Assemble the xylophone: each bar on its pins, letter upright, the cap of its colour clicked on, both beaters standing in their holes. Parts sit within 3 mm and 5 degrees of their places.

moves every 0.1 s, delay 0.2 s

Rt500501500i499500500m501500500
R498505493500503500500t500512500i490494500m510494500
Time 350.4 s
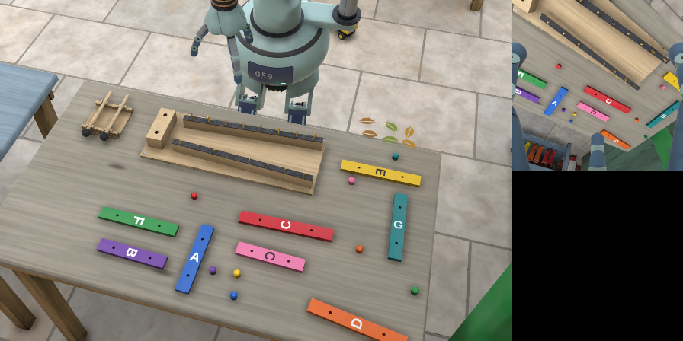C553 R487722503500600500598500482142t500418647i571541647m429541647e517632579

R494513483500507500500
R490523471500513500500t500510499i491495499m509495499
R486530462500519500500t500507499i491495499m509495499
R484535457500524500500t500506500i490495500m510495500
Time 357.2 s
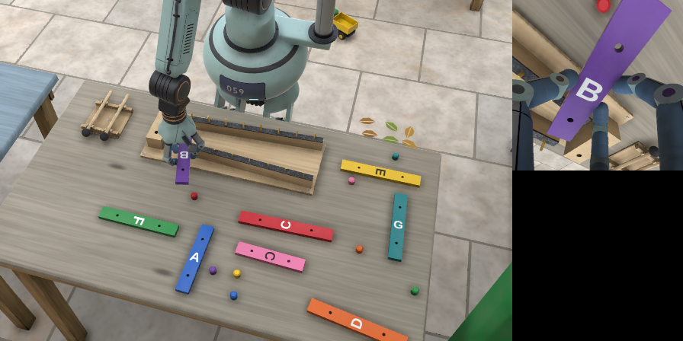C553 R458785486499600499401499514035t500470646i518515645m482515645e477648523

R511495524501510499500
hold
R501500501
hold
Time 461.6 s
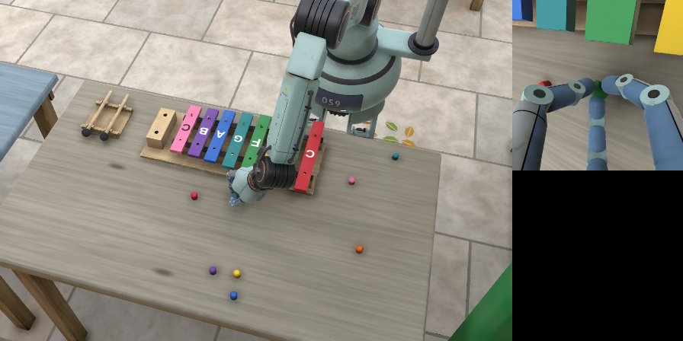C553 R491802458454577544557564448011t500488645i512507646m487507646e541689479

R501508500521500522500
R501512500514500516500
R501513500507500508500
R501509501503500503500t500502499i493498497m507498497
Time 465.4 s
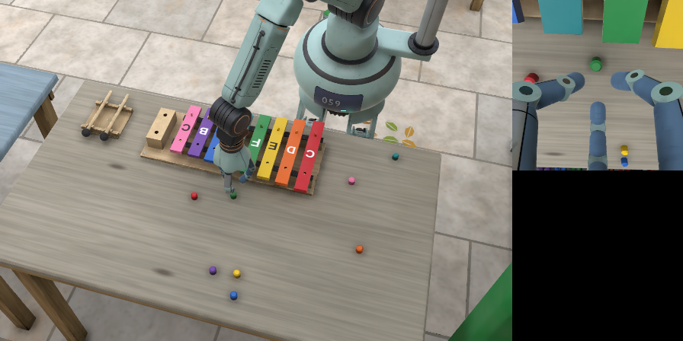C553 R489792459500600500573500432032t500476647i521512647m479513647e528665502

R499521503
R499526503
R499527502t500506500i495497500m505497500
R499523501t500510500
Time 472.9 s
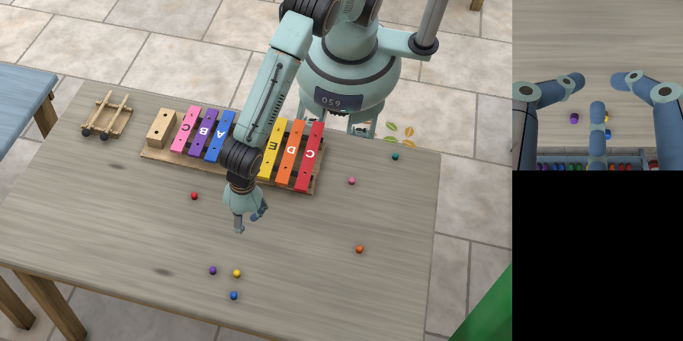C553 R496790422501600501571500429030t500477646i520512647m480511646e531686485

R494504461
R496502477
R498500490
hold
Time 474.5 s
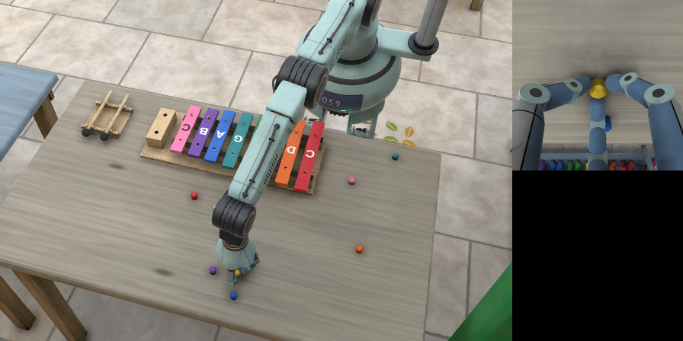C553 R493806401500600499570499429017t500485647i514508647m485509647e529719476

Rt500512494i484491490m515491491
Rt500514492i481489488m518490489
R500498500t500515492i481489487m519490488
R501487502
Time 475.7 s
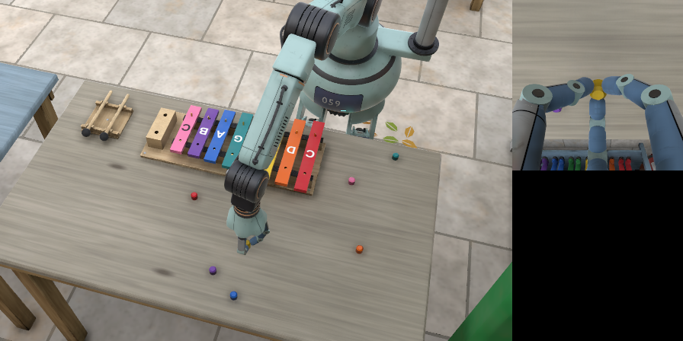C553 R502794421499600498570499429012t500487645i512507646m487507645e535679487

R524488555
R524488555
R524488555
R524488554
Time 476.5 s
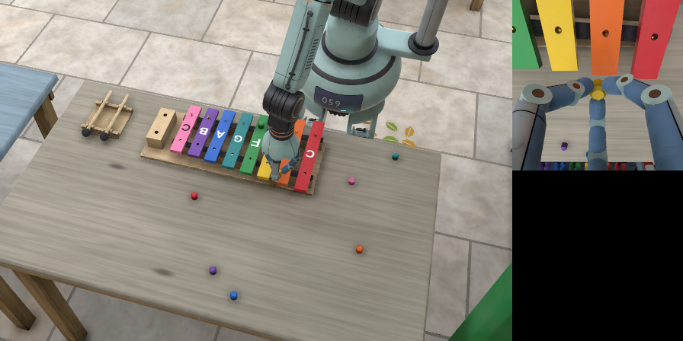C553 R521783467499600498570499429012t500487645i512507646m487507645e547648512

R505498512
hold
hold
R500500499501500500500
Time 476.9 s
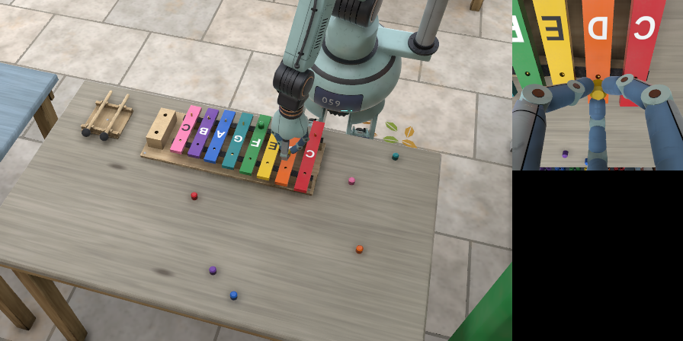C553 R525781477500600498570499429012t500487645i512507646m487507645e549645516

hold
B498499500
B488495500
B474488500
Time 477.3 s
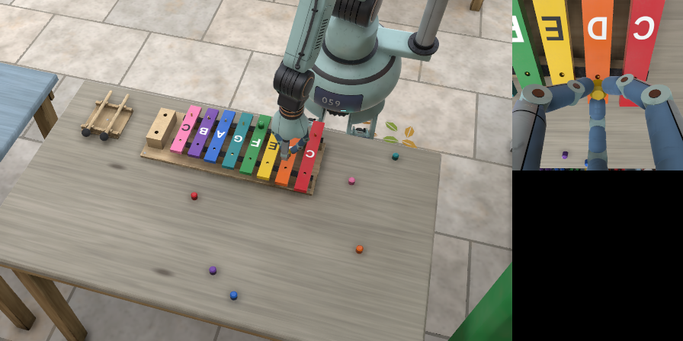C553 R525781476500600499570500429012t500487645i512507646m487507645e549645516

B461482500
B453478500
B452478501
B458481501
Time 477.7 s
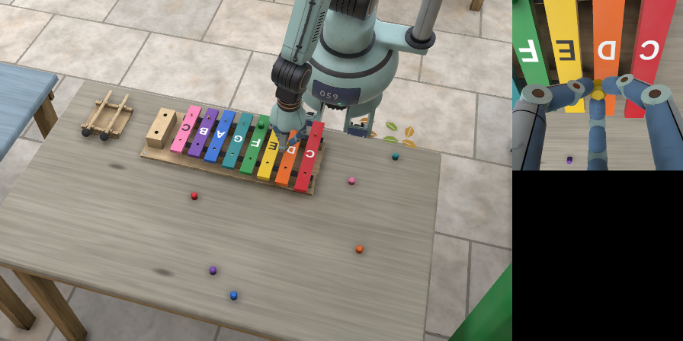C553 R523781489500600500570500429012t500487645i512507646m487507645e547645532

B470487500
B484493500
hold
hold
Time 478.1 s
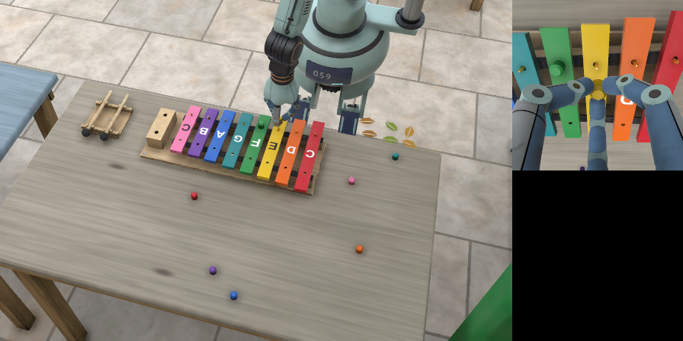C553 R520781508500600499570500429012t500487645i512507646m487507645e544645547

hold
hold
hold
hold
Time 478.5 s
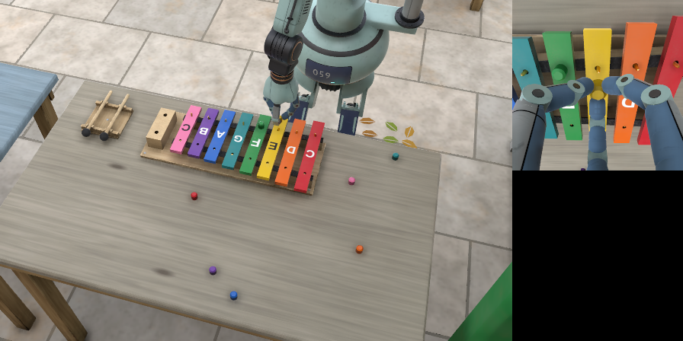C553 R520781507500600499570500429012t500487645i512507646m487507645e544645546

hold
R500508500t500513493i482491489m518491490
R501515500t500511495i484492491m515493492
R501518500t500509495i486493492m513494493
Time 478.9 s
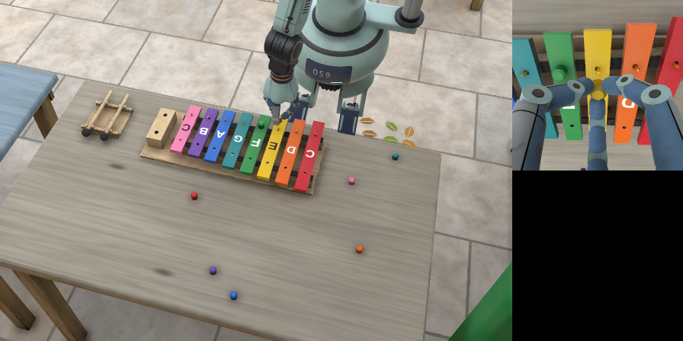C553 R520783507500600499570500429012t500487645i512507646m487507645e544646546

R500517500t500508496i488494493m512495494
R500515500t500508496i489494494m511495494
R500512500t500511495i486492492m514493493
R500509500t500520488i474486481m525486482
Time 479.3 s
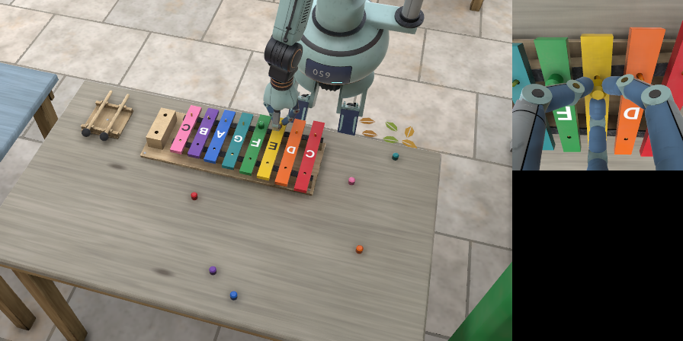C553 R521789507500600500570500429013t500486646i512507646m487508646e541650541

R500505500t500528481i466481469m534481471
R500507500i466481470
R500510500t500527481i466480469m534481470
R500511500t500527481m534480469
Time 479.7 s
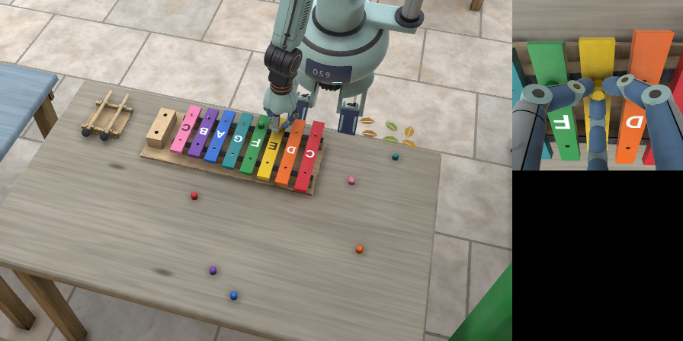C553 R521792507500600499570500429011t500488645i512507645m487507645e540651539

R500511500
hold
R500508500
R500504500
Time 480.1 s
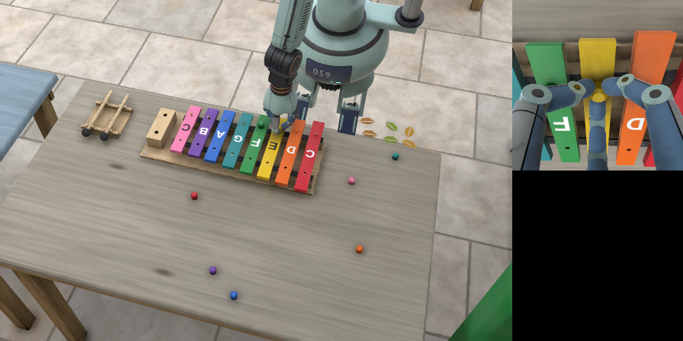C553 R521793507499600499570500429010t500488644i512506644m487507644e540652539

R500500500
R500498500
R500498500
hold
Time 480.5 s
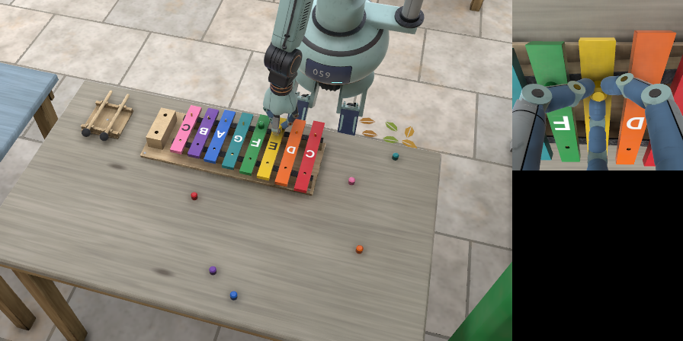C553 R521792507500600499570500429011t500488644i512506645m487507644e540651539

hold
Rt500515492i480489487m519489488
Rt500500499i499500500m501500500
Rt500498500i502501500m498501500
Rt500497500i503502500m497502500
Ri502501499
hold
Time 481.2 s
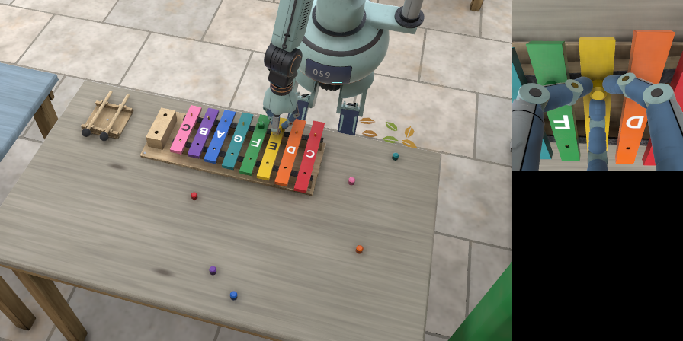C553 R521792507500600499570500429017t500485645i515507645m485509645e540651539

Rt500498500i502501500
Rt500496501i502502501m498501501
R501493499t500494501i504503501m497502501
R503480496t500495501i503503501m497502501
R510478483i503502501m497502501
R520488464t500498501
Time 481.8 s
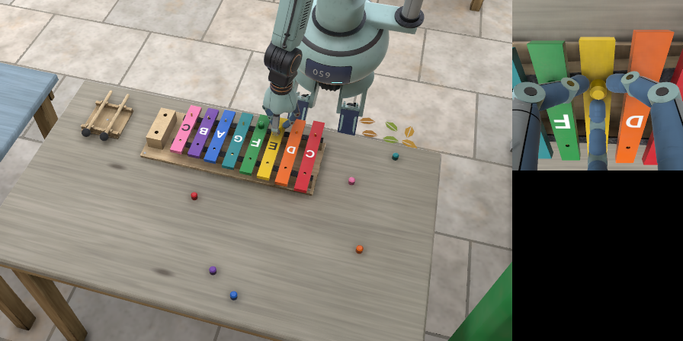C553 R521789507500600499570500429025t500479646i518510646m482510646e542649542

R528498450
R530504446
R530506446
R530506447
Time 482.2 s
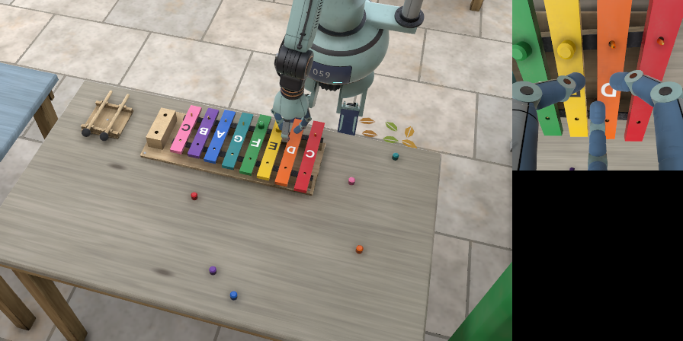C553 R530785491499600500570501429030t500477647i520511646m480512647e548652535

R530506446
R530506446
R531506445
R530506446499500499500
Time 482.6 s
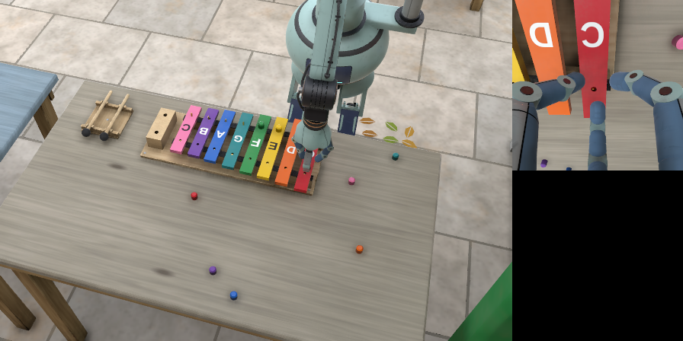C553 R545788464499600500570501429031t500477647i520511646m480512647e553662523

R529506447
R529506447
R530506446
R529506447
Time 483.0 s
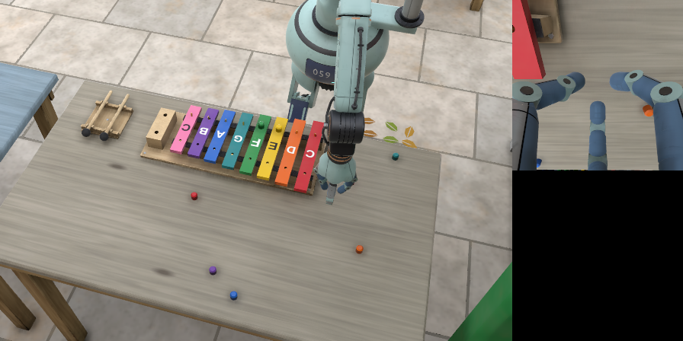C553 R557790444500600500570500429031t500477647i520511646m480512647e560677511

R526505453
R520504464
R511502477
R505501490
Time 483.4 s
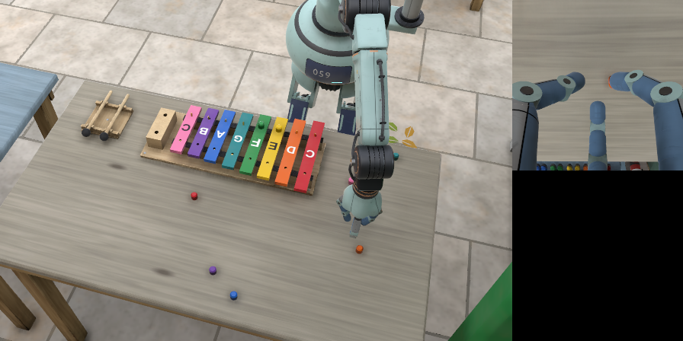C553 R570792422500600500570500429031t500477647i520511646m480512647e566697502

hold
hold
hold
hold
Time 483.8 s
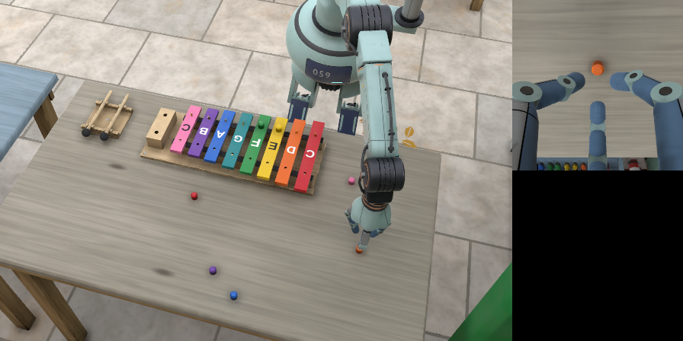C553 R571792419500600500570500429031t500477647i520511646m480512647e567700501

hold
R499500499
hold
R500500499
hold
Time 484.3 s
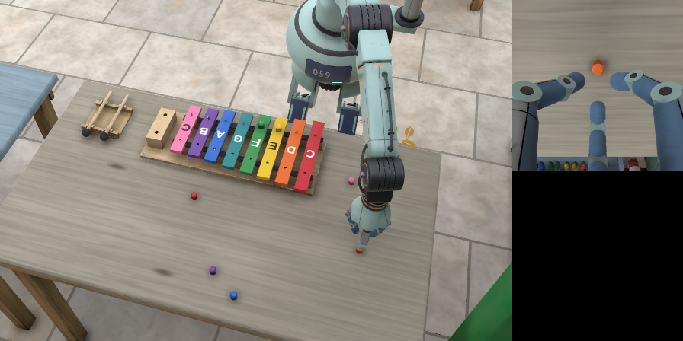C553 R571792419500600499570500429031t500477647i520511646m480512647e566700501

hold
R500510500
R500520500
R500526500
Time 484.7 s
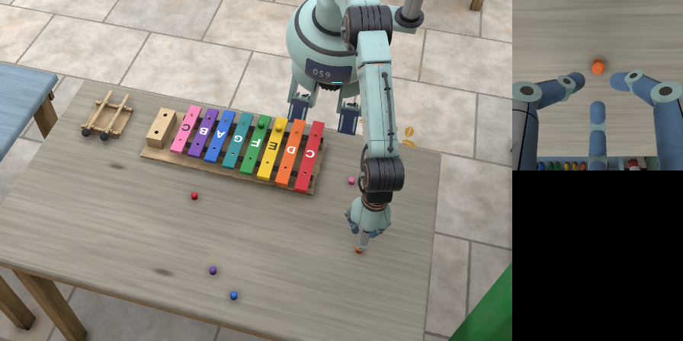C553 R571792419500600499570499429031t500477647i520511646m480512647e567702500

R500526500t500506500i495498500m504497500
R500523500500500500500i492496500
R500517500t500506500i496498500m504497500
R500509500t500506500i496497500m505498500
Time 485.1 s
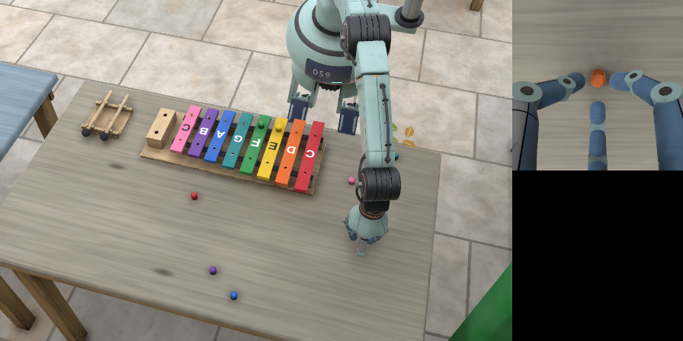C553 R571803419500600500570500429026t500479647i518511646m481511647e567709499

Rt500504500i497498500m505498500
Rt500503499i496498499m504498499
R500500500t500508496i489494494m511494494
Rt500513492i483490489m517490489
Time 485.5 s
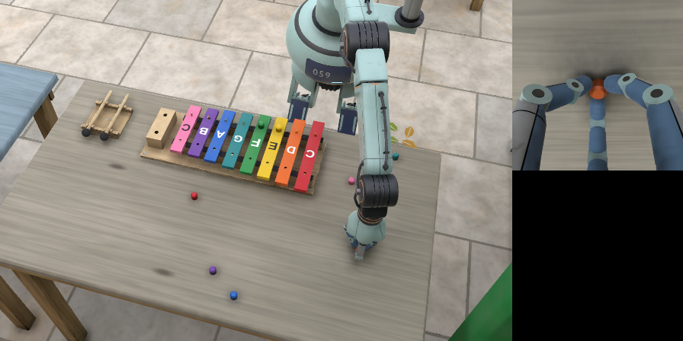C553 R571806418500600500570500429015t500485647i514508647m486508647e567710498

Rt500511494i485492491m514492491
R500498500
R499487502t500513493i482490489m517490489
R497476507t500514493i481489488m519489488
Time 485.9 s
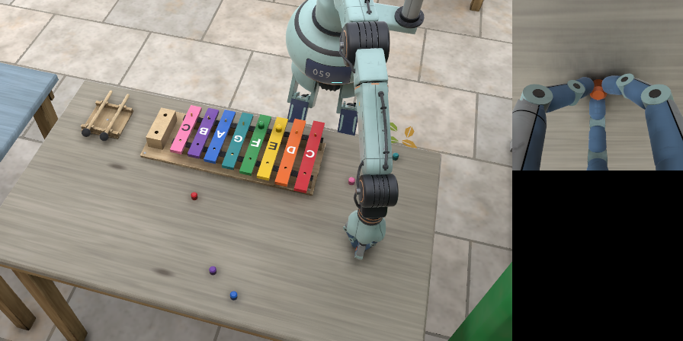C553 R571806418500600500570500429012t500487646i513507646m487507646e567710499

R490475523t500514492i480489487
R482480541
R478484552
R477487555m520490487
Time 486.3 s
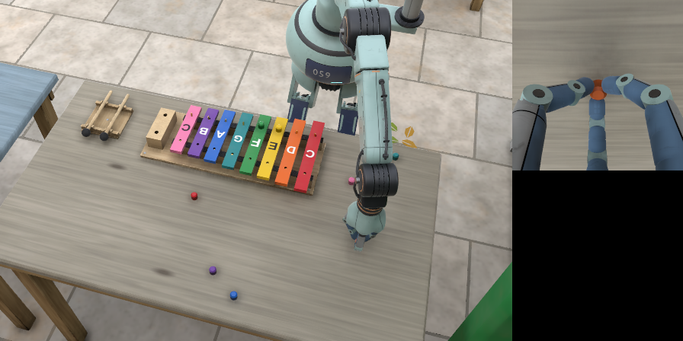C553 R568798425500600499570499429012t500487645i512506646m487507646e564691504

R478489554
R477489554
R477489554
R477490553
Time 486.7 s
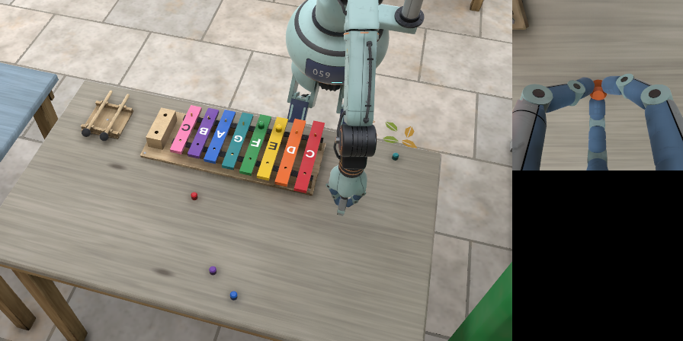C553 R558792448500600499570499429012t500487645i512506646m487507645e558670515

R477490554
R478490553
R478489553
R477489553
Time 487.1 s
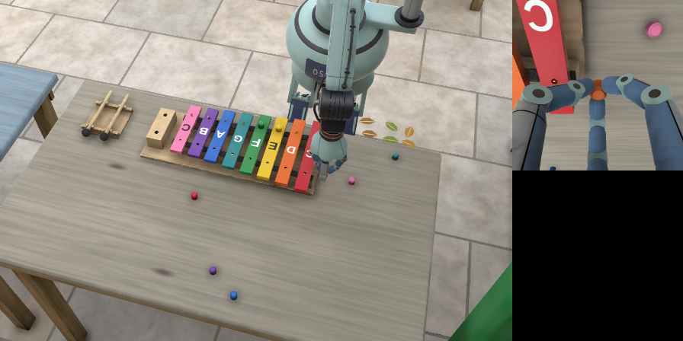C553 R548788472500600499570499429012t500487645i512506646m487507645e554657528

R477489553
R479490549
R483492540
R488495527
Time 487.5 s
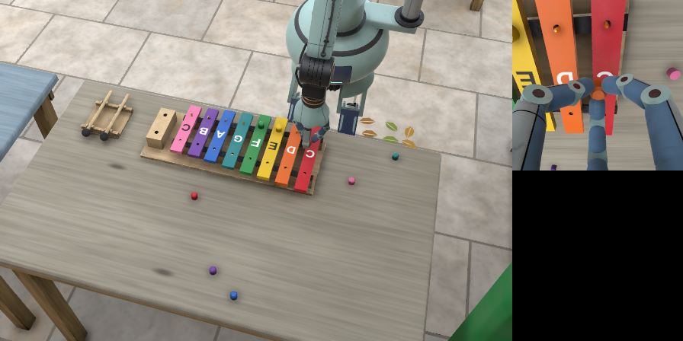C553 R537783497500600499570499429012t500487645i512506646m487507645e550647542

R494497514
R498499505
hold
hold
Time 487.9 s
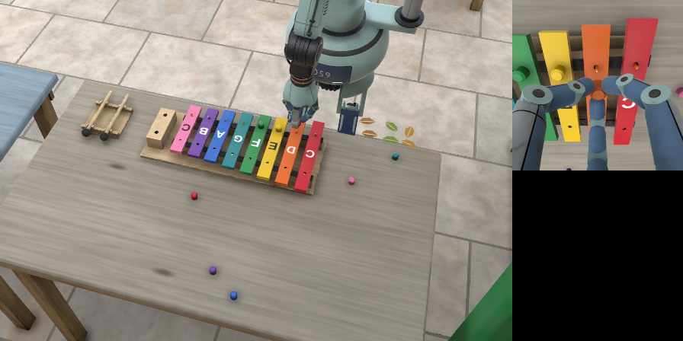C553 R533781505500600499570499429012t500487645i512506646m487507645e550644546

R500508500t500512494i481491489m518491490
R500516500t500510495i484493491m515493492
R500518500t500508496i486494492m513494493
R500517500t500507497i488495493m511495494
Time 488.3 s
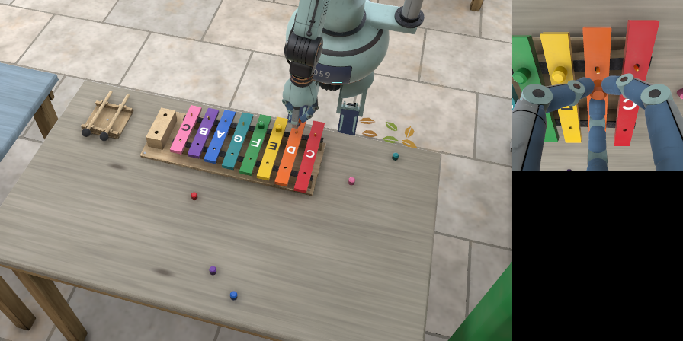C553 R533784505500600500570500429012t500487645i512507646m487507646e549646543

R500515501t500506497i489495494m510495495
R500513500t500508496i486493493m513494493
R500509500t500518490i476487484m524487484
R500505500t500526483i467482472m534482472
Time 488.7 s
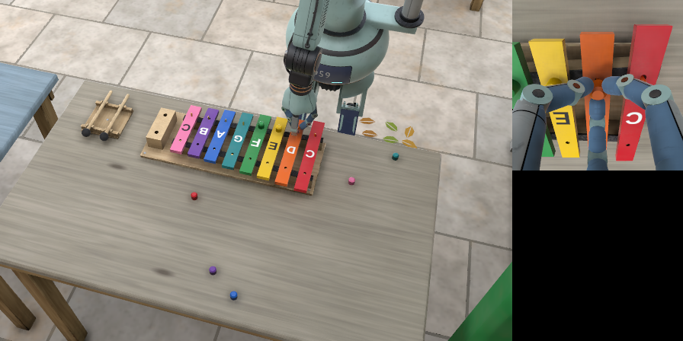C553 R533791505500600500570500429013t500487646i512507646m486507646e546650538

R500507500t500526483i466482471m534482472
R500510500m534482471
R500510500t500527481i467481470m535481470
R500511499i466480469m535480469
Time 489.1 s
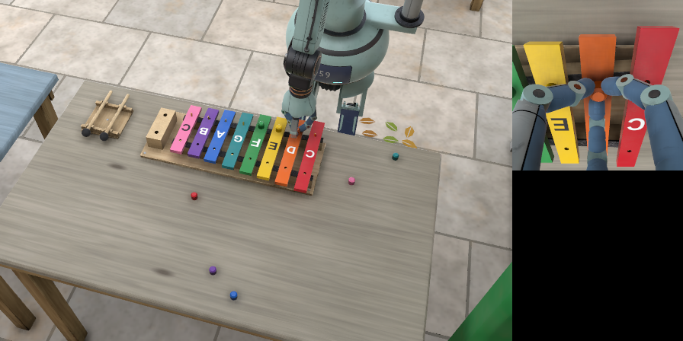C553 R533792505500600499570500429010t500488645i511506645m486507645e546651537

hold
R500507499
R500503499
R500498499
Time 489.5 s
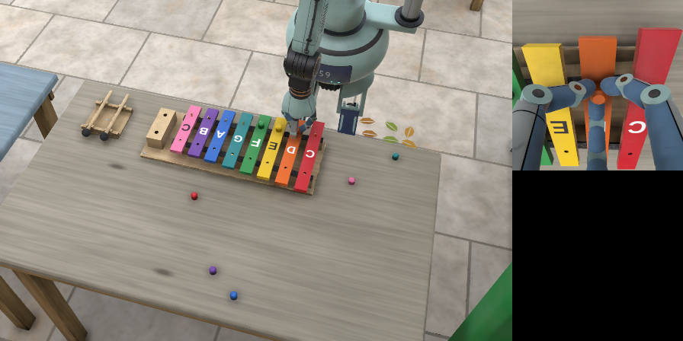C553 R533793505500600499570500429010t500489644i511506644m487506644e546651537

R500496499
R500496499
Rm537480467
hold
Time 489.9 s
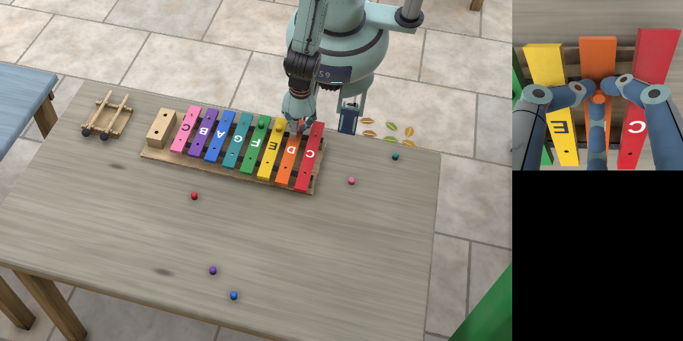C553 R533793505500600500570500429010t500489644i511506645m486507646e546651537

hold
Rt500514492i480489487m521488486
Rt500499500i499500500m500499500
Rt500498500i501501500m498501500
R500498499t500496500i503502500m497502500
